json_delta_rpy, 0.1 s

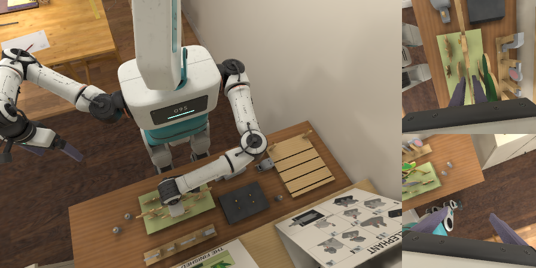R 130 -439 321, 0 0 -100, -48 -88 0, 128. L 388 -119 99, -1 0 -100, 100 1 -1, 20. Base. Camera 536 -91 1008, -41 18 -90, 36 93 3

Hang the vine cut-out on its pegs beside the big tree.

{"left": {"position": {"x": 0.0, "y": 0.0, "z": 5.0}}}
